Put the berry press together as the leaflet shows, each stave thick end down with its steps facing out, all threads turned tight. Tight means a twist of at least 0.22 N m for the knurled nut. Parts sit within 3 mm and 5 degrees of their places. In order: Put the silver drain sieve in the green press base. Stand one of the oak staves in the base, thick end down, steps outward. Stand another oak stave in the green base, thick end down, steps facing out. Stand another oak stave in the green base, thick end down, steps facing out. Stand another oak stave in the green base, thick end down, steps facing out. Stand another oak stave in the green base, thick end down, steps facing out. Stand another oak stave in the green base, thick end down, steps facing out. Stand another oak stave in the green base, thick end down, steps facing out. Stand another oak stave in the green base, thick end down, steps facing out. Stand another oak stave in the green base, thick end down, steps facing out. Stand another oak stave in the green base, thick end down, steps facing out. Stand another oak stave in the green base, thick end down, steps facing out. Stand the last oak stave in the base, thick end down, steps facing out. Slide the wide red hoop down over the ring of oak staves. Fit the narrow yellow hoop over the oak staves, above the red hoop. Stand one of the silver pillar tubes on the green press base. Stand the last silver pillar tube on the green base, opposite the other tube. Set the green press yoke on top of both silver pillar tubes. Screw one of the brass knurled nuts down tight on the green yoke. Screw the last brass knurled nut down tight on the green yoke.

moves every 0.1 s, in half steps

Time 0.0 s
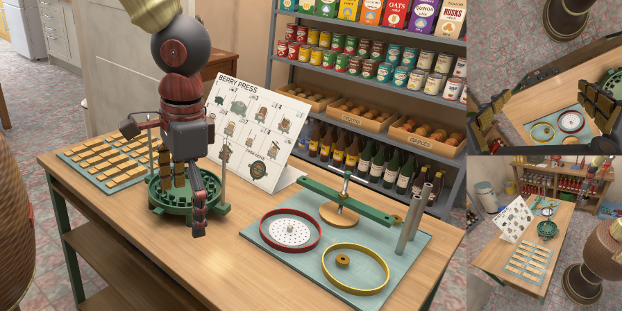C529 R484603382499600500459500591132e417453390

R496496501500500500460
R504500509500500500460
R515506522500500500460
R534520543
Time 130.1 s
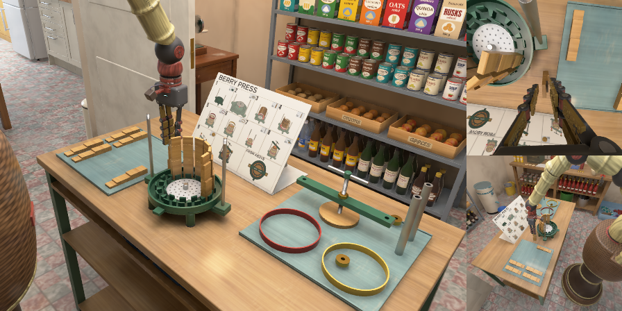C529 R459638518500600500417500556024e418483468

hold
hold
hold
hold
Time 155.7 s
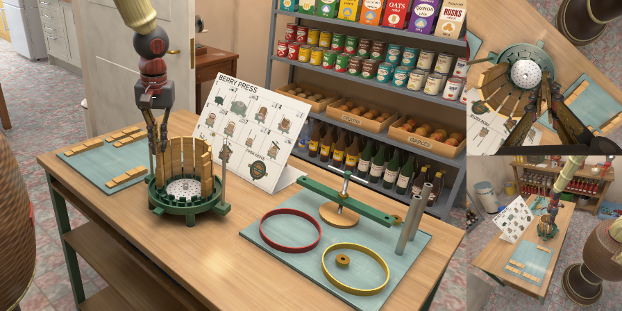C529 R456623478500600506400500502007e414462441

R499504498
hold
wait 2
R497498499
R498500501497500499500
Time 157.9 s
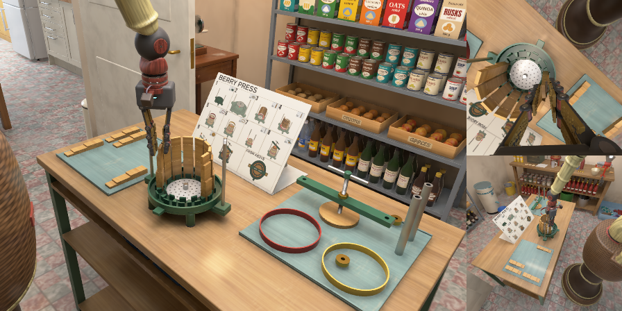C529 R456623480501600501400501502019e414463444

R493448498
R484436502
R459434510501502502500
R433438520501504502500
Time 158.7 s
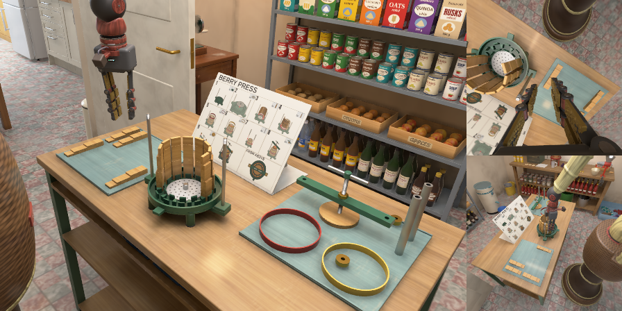C529 R427605495502600504402502518034e392449442

R405518593507526502500
R417528601507526502500
R428536608509528501500
R441544611509528501500
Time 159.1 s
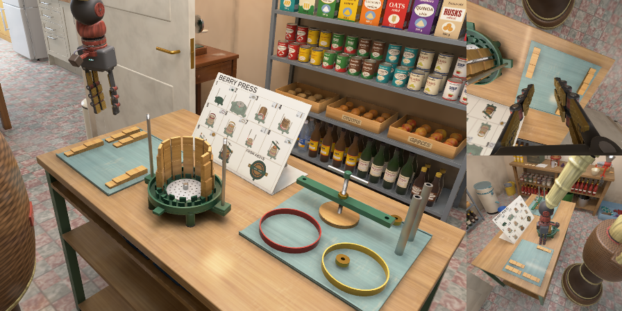C529 R410612518505600508407501538044e384455455

R455552614508528499500
R466558616508528499500
R478566614508526499500
R490572611507526497500
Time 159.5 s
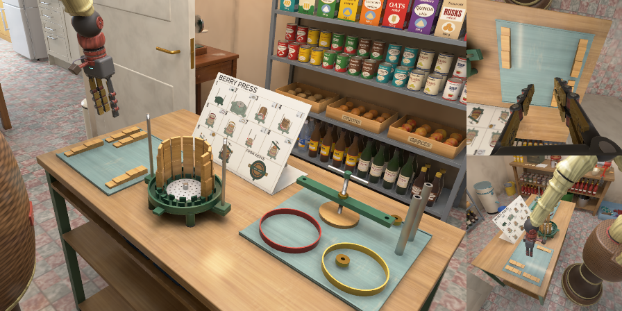C529 R404626543508599510417501556044e381469474

R499578608507524497500
R505584601509522496500
R512588585507516497500
R516586567506510498500
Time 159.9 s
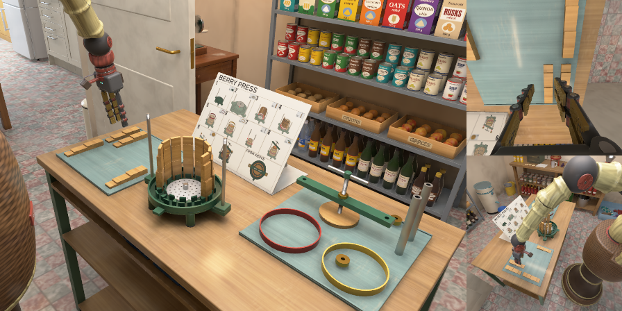C529 R405645565512599511426501567044e381491490

R512566542
R507544519
R501520504
hold
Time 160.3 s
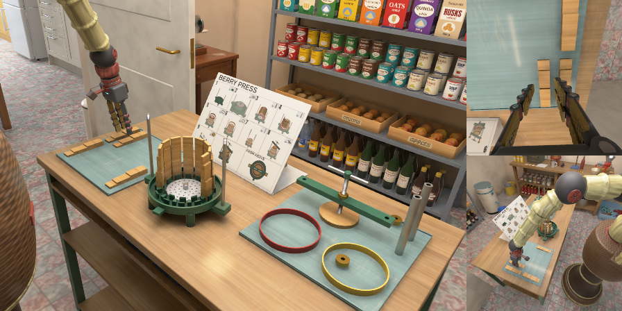C529 R407654569512599512427501568044e383503495

hold
hold
hold
hold
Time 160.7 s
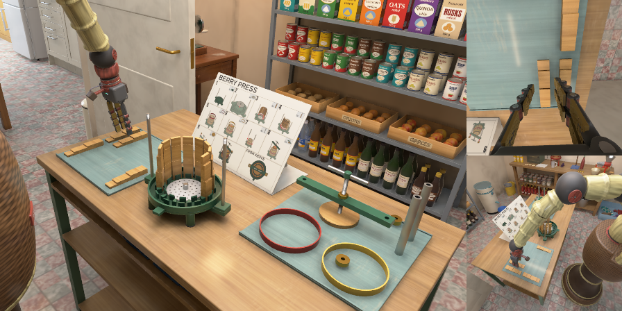C529 R407654569512598513427500568044e383503495

R501496497
R501496497
hold
hold
R500508500
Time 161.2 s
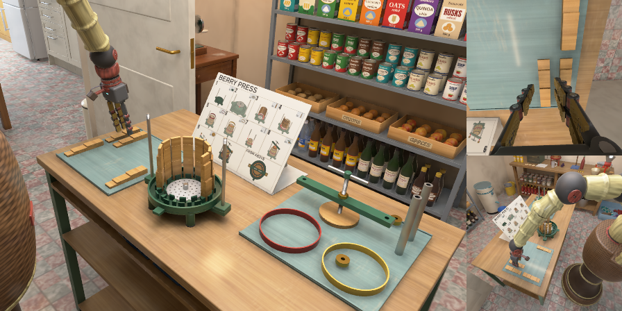C529 R407654569512598513427500568044e383503495

R501520502
R503532503
R504534505
R503528501
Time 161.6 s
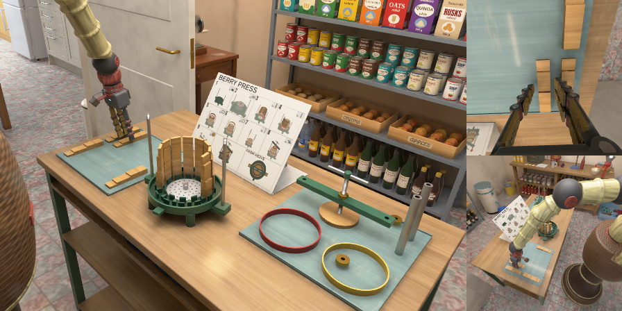C529 R408661570512599512427501568044e384509497

R502518499503500501474
hold
R499498496500500500500
hold
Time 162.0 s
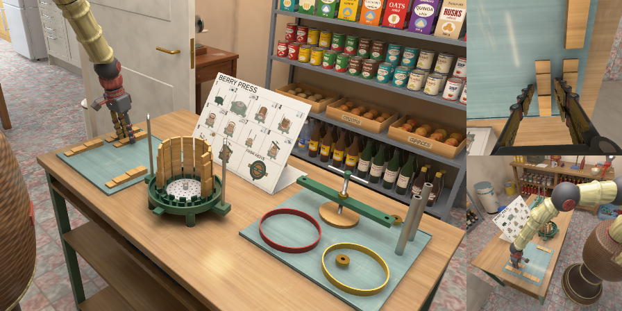C529 R408664571512598513427500568044e384512498

hold
hold
hold
hold
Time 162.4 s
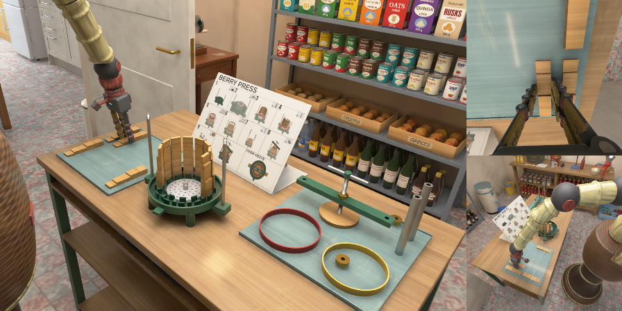C529 R408664571512599513427500568029e384512498

hold
hold
R500494496
R500484496
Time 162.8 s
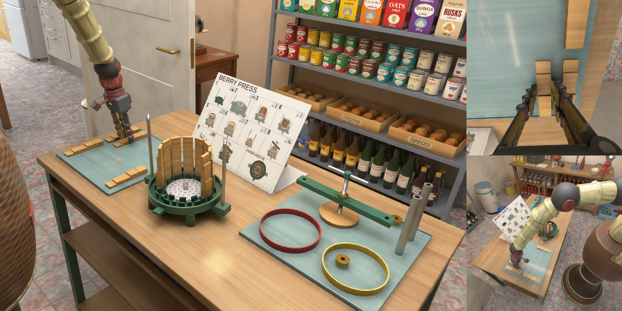C529 R408664571512599513427500568028e384512498

R499468496499498498500
R498450490492490497500
R498438479480482493500
R499440466465470488500
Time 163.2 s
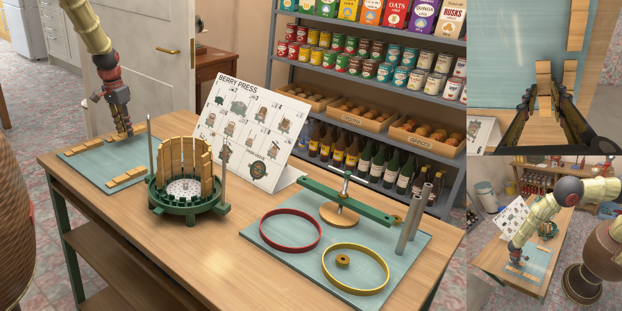C529 R408655568514599507422506562028e383505496

R500444457455458483500
R501452448448454482500
R500458446447454480500
R500462446449454479500
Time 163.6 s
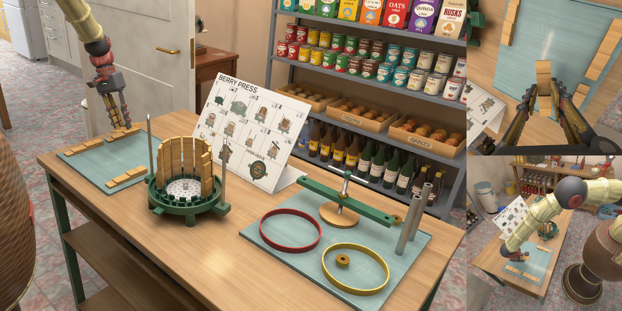C529 R409645559528594479409533526028e376504499

R500466444449452479500
R501470444447452480500
R501474444447454480500
R501480444447454480500
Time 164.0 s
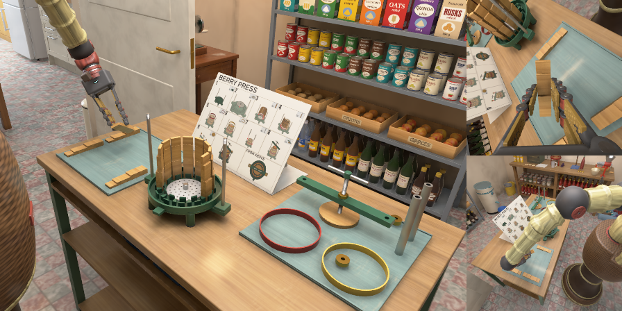C529 R409639547551576461414546478028e368508501

R500482444449452479500
R501486442450452481500
R501488442450452481500
R500496440449452479500
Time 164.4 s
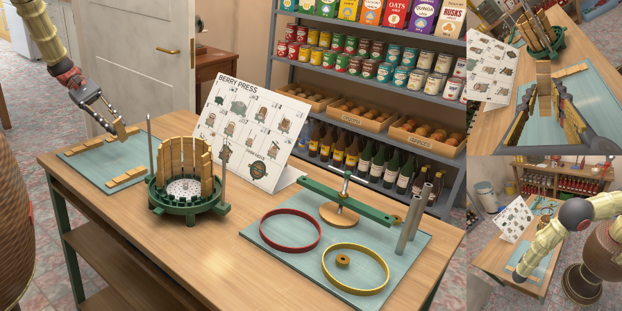C529 R410636535575552459436540434028e358513502

R500502440449452479500
R500510440449454479500
R498516441450454481500
R498528447456460485500
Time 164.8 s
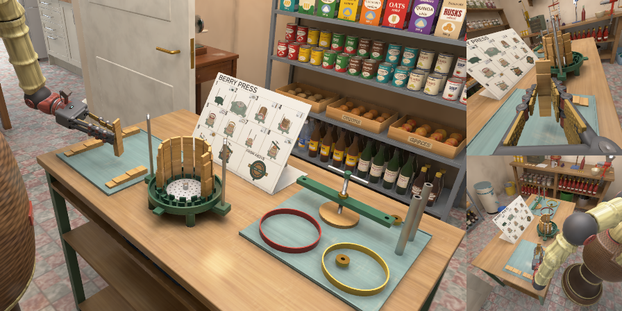C529 R410639523593527475470515406028e349521502

R500534455465468488500
R500530472479480491500
R499522487
R500512494
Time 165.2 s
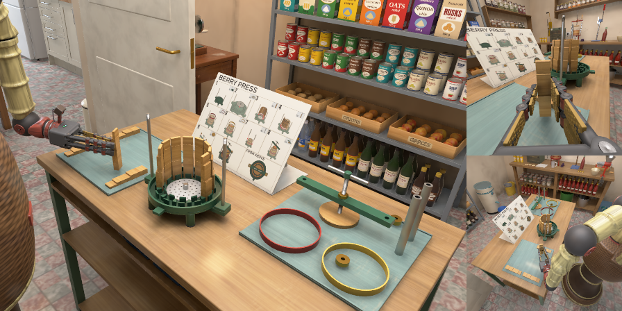C529 R410646517598517486486500401028e346531502

hold
hold
hold
hold
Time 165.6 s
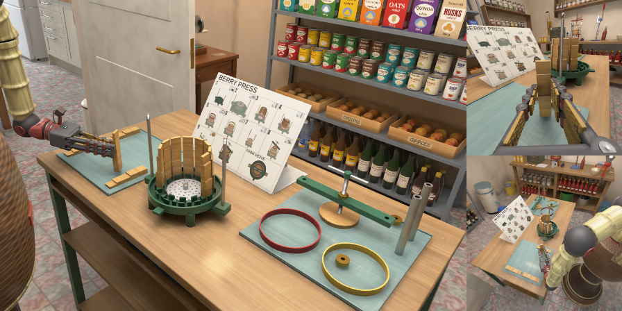C529 R410646516597518486486500401028e346531502

R499498498
R499502498
R499508498
R499510498
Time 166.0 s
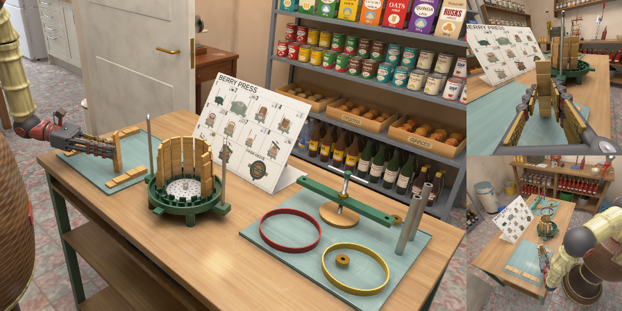C529 R410648517597517486486500401028e346533502

R499508496
R499504496500500500513
hold
hold
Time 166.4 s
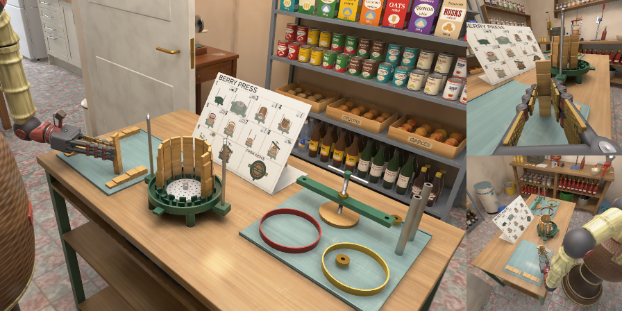C529 R410649517598517486486500401030e346534503

hold
hold
hold
R497496497
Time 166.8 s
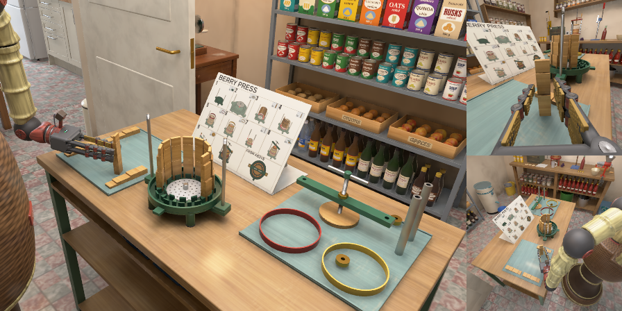C529 R410649517597517486486500401041e346534503

R487494499
R473490502
R461484505506506504500
R456478502515514511500
